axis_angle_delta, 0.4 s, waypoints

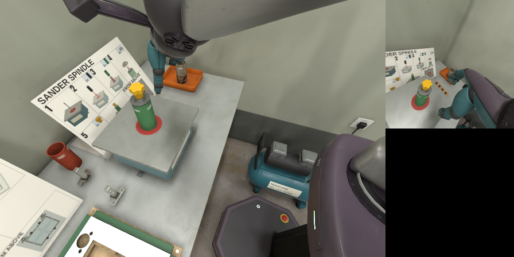R 528 -35 388, 29 -3 -96, 48 -86 18, 70, tips 15 4 124, 24 90 125, 6 89 125, -10 40 66, -22 39 60. Base. Camera 316 226 617, 27 -54 -80, -90 -43 -1

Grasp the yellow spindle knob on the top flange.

position: -2.6 0.2 1.1; rotation: -0.19 -0.71 0.68 6.8; thumb: -0.1 0.0 0.0; middle: 0.0 0.0 0.0; ring: 0.0 0.0 -0.1; little: 0.0 0.0 0.0
base: 0.0 0.0 0.0
